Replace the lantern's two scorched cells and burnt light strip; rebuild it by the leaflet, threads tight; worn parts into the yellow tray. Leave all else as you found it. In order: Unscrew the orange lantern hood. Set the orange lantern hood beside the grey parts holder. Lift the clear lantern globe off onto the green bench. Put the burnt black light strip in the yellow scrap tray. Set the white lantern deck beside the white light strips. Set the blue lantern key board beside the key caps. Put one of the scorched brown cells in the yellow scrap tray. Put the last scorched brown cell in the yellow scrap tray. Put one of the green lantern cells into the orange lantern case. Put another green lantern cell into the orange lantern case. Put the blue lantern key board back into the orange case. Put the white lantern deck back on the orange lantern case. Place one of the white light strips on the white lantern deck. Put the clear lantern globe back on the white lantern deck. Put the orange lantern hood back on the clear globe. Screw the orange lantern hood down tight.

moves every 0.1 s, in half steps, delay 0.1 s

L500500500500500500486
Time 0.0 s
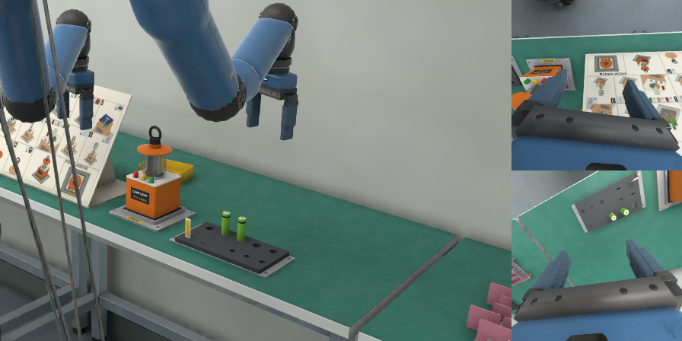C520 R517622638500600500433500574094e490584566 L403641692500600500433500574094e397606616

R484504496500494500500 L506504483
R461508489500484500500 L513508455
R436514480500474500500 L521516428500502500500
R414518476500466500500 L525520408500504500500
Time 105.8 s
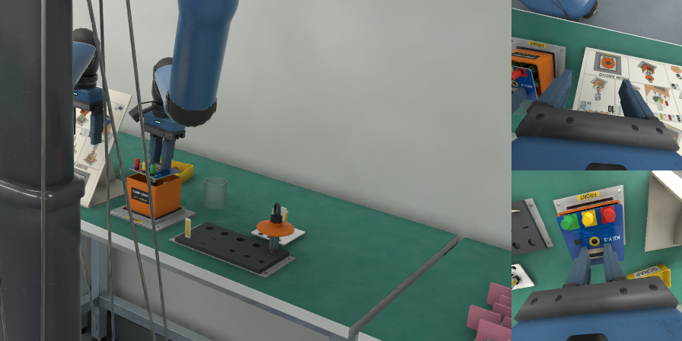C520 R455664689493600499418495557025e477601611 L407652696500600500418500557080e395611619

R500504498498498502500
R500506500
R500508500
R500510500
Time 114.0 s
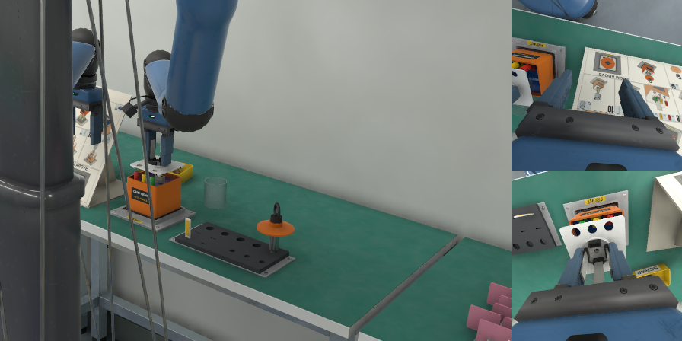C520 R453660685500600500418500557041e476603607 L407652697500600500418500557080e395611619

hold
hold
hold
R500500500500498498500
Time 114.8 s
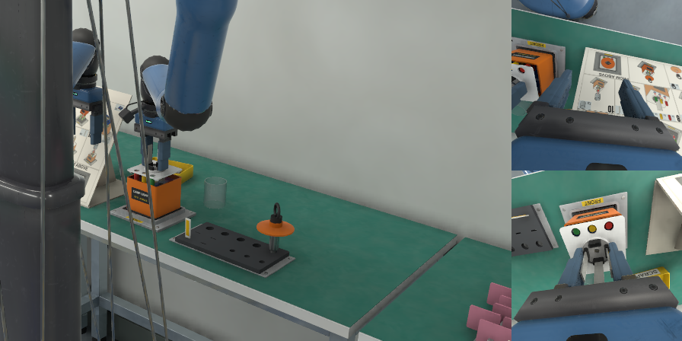C520 R452663685501600500417500556041e475602608 L407652697500600500418500557080e395611619

R500510500502500500500
R500510500
R500510500
R500510500
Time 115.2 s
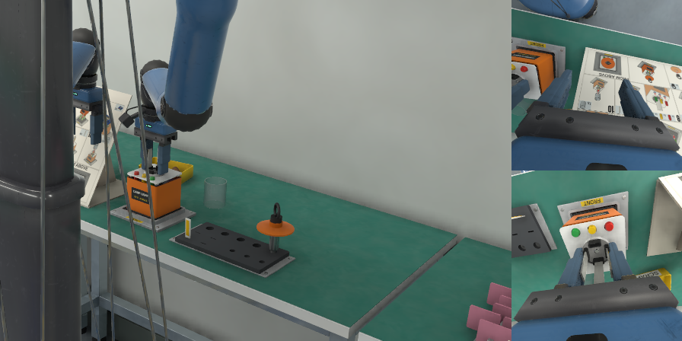C520 R452666685500600501417500556041e475603608 L407652696500600500418500557080e395611619

R500510500500500500519
R500506500
hold
R500502500500500500500
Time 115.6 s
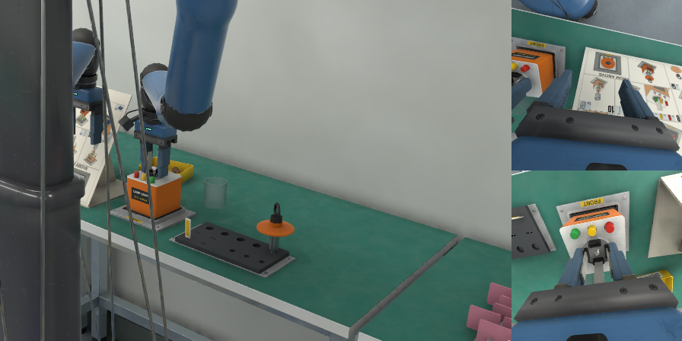C520 R452667685500600501417500556041e475602608 L407652697500600500418500557080e395611619

hold
hold
hold
hold
R500470498
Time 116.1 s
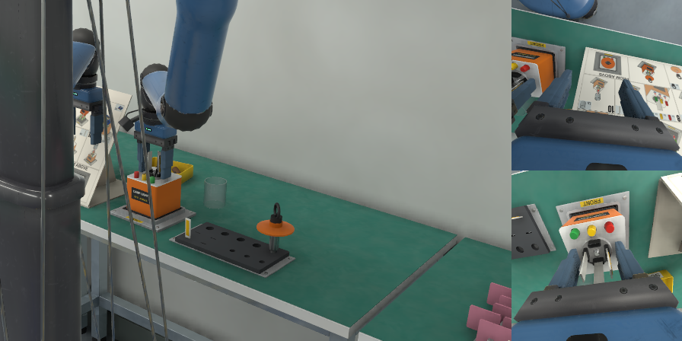C520 R452668685500600501417500557060e475602608 L407652697500600500418500557080e395611619

R500438498
R502420496
R507422491498494500460
R520448468498470500460
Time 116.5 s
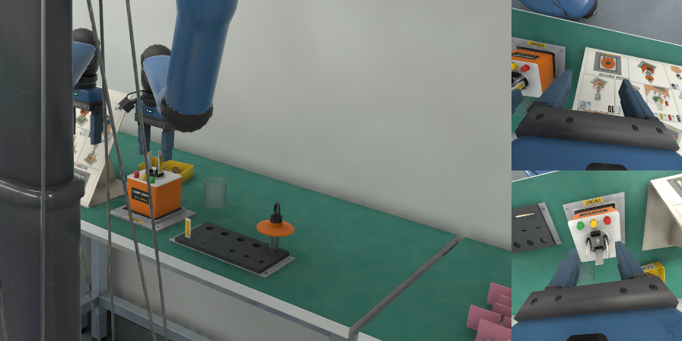C520 R453654684500600501417500556060e475603607 L407652697500600500418500557080e395611619

R533482446500440500460
R545514427500420500500
R552532418498410500468
R552546418498408500500
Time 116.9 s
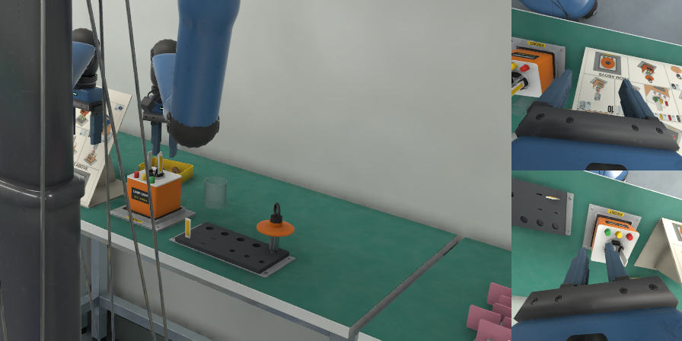C520 R459651674500600501402500520030e479607597 L407652697500600500418500557080e395611620

R549558423500406500500
R547568429500406498500
R544570435500408498500
R539562446498422500500
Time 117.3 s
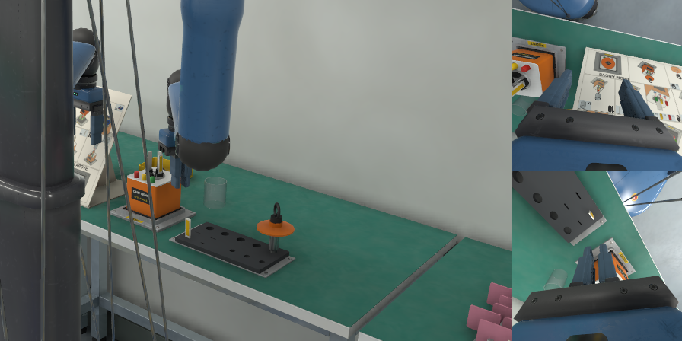C520 R471665655500600501417500444013e485611578 L407652696500600500418500557080e395611619

R529546459498440500500
R515524478500466500500
hold
R500500500
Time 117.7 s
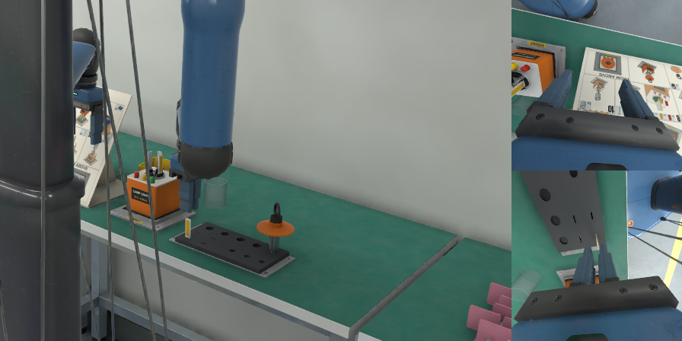C520 R476673648499600500442499418013e487612569 L407652696500600500418500557080e395611619

R500500502
R500504500
R500520500
R500538500500500498500
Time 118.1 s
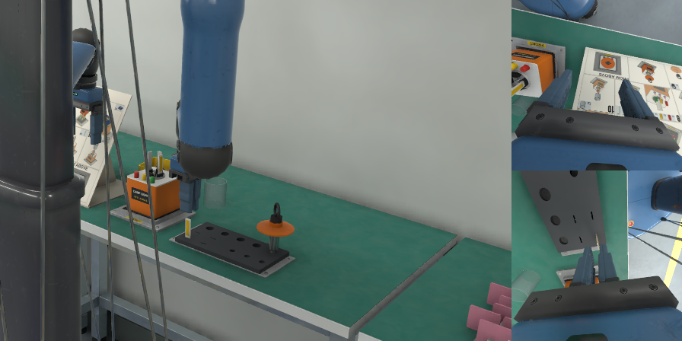C520 R476674648499600500443500418013e487612569 L407652697500600500418500557080e395611619

R500544500
R500540500
R500524500
R500508500
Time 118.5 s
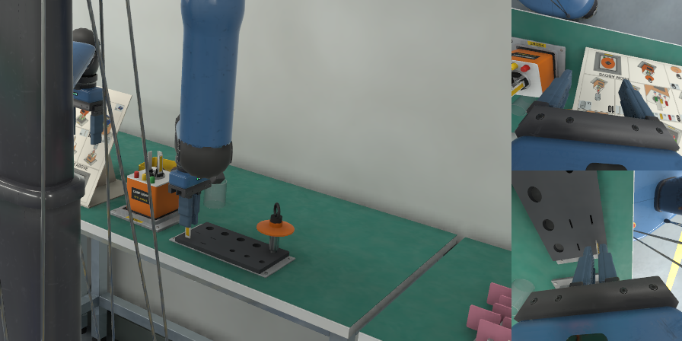C520 R476683648500600500443500418013e487612570 L407652697500600500418500557080e395611619

hold
R500500498500502500488
hold
hold
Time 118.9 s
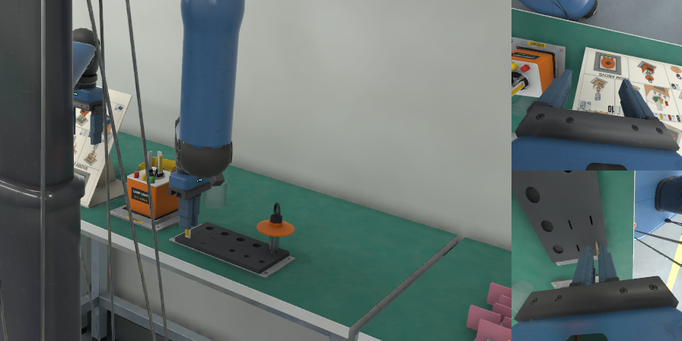C520 R476684648500600500442500419013e487612570 L407652696500600500418500557080e395611619

hold
hold
hold
hold
hold
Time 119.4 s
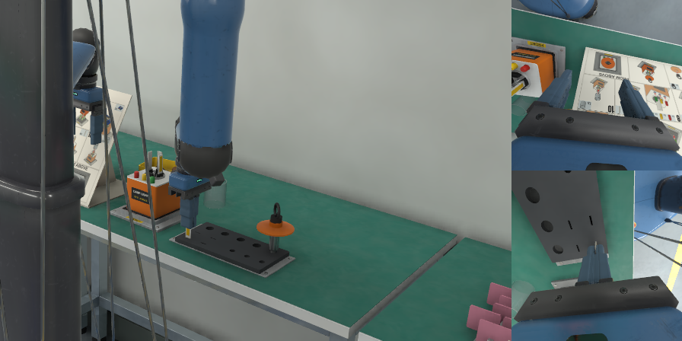C520 R476684648500600500442500419002e487612570 L407652697500600500418500557080e395611619

R500472500
R500440502
R498418504
R491410509
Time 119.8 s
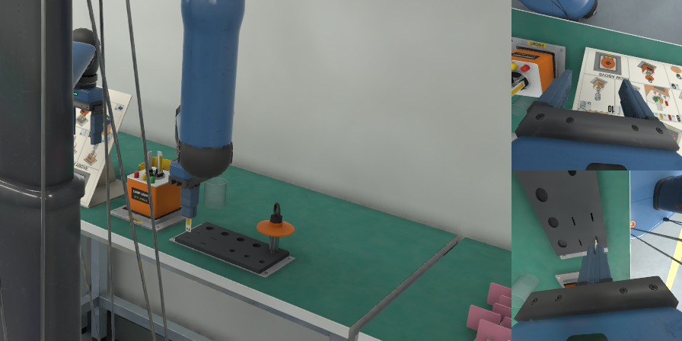C520 R476675648500600500442500419002e487612569 L407652697500600500418500557080e395611619

R476418529500498500500
R460430550
R450438563
R445444570
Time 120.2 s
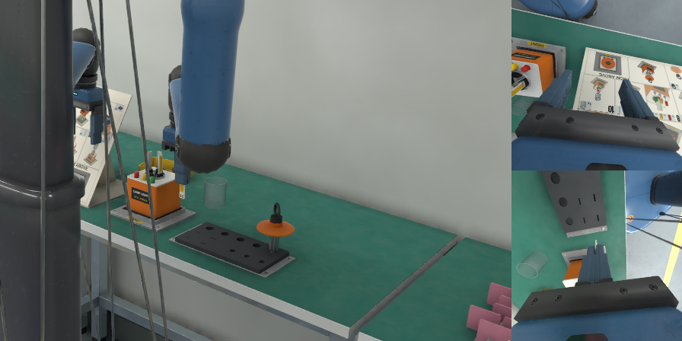C520 R470658655500600500443501418002e485611576 L407652696500600500418500557080e395611619

R441456575
R438466577
R441480573500498502500
R446494566
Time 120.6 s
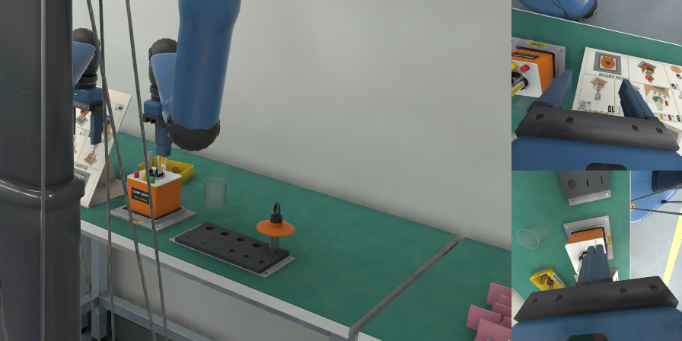C520 R459650670501600500443500418002e480608595 L407652697500600500418500557080e395611620

R462516546
R479530526
R491524511
hold
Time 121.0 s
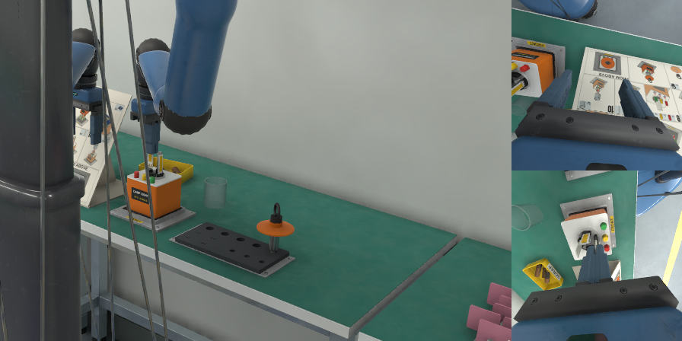C520 R450653681500600499443499418002e475603606 L407652697500600500418500557080e395611619

hold
hold
hold
R502502500
R502506498
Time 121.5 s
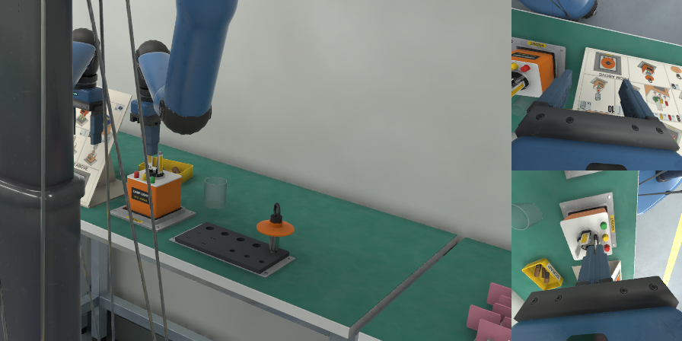C520 R450653681500600500443500418002e475603606 L407652696500600500418500557080e395611619

R502510498
R502510498
R500510500
R500510500
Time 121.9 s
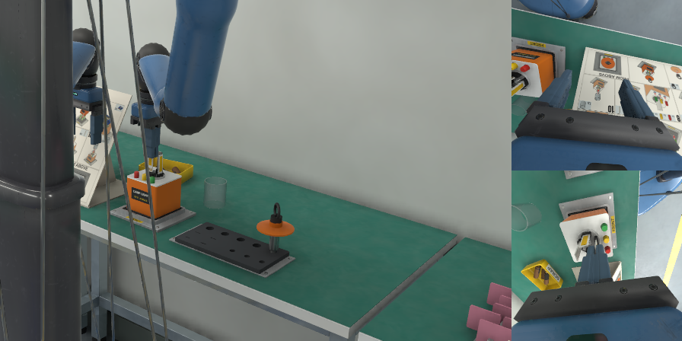C520 R450655681500600500443500418002e475604605 L407652697500600500418500557080e395611619

R500510500
R500512500
R500512498
R500510500
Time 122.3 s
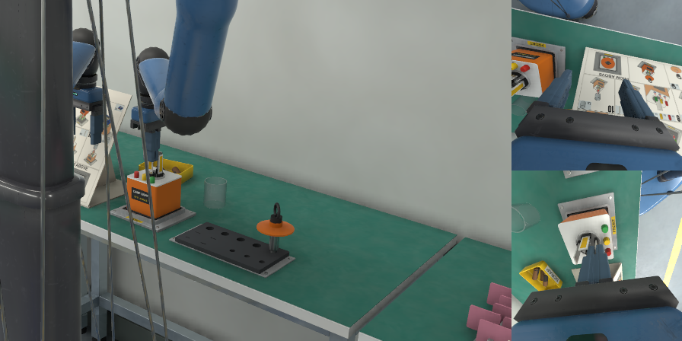C520 R450658681500600500443500418002e475604605 L407652697500600500418500557080e395611619

R500510500
R500512500
R500514498
hold
